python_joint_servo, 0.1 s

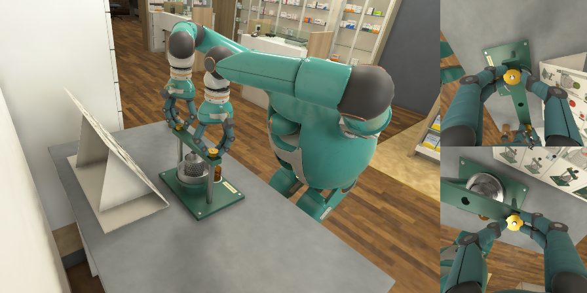R joints 134 55 -84 94 -68 90 -57, 508 -74 206, 1 1 -100, 57 -82 0, 19, tips 0 -19 144, 12 18 146, -12 17 145. L joints 140 61 -93 102 -64 85 63, 481 98 204, 0 -1 -100, 100 -9 0, 19, tips 0 18 145, 12 -17 146, -12 -18 146. Torso joints 376. Base. Camera 772 640 590, -43 -74 -52, -89 46 8
right.servo_j([2.341, 0.953, -1.473, 1.637, -1.195, 1.578, -0.991])
right.gripper.move(0.019)
right.move_thumb(0.000, -0.019, 0.144)
right.move_index(0.012, 0.018, 0.146)
right.move_middle(-0.012, 0.017, 0.145)
left.servo_j([2.448, 1.060, -1.620, 1.785, -1.114, 1.482, 1.096])
left.gripper.move(0.019)
left.move_thumb(0.000, 0.018, 0.145)
left.move_index(0.012, -0.017, 0.146)
left.move_middle(-0.012, -0.018, 0.146)
torso.move(0.376)
base.move(0.000, 0.000, 0.000)

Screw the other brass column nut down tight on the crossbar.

right.servo_j([2.376, 0.950, -1.519, 1.630, -1.176, 1.558, -0.551])
right.gripper.move(0.004)
right.move_thumb(0.000, -0.001, 0.137)
right.move_index(0.012, 0.003, 0.141)
right.move_middle(-0.012, 0.005, 0.141)
left.servo_j([2.423, 1.053, -1.580, 1.780, -1.129, 1.511, 0.641])
left.gripper.move(0.004)
left.move_thumb(0.000, -0.009, 0.131)
left.move_index(0.012, 0.003, 0.137)
left.move_middle(-0.012, 0.003, 0.137)
